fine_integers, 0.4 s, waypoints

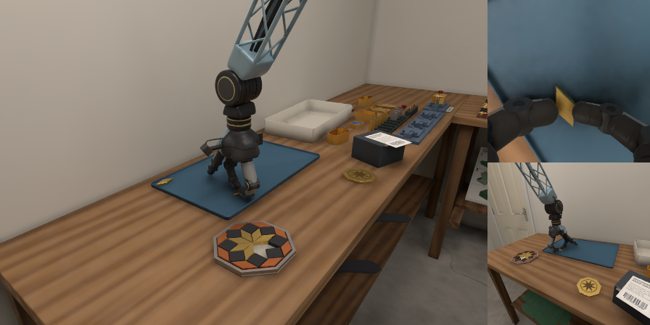R 767 -40 13, 2 -3 -100, 71 -70 4, 13, tips 0 -23 159, 30 122 159, 0 14 161, -30 122 159. Camera 515 715 445, 28 -87 -41, -96 -30 -2
76735,-3963,1285,28679,11963,178,1279,0,-2254,15879,3035,12205,15941,0,1355,16085,-3034,12204,15942

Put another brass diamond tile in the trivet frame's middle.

76741,-3955,1605,28680,11961,176,0,0,-2168,15769,3034,11905,16141,0,1061,15912,-3034,11904,16142
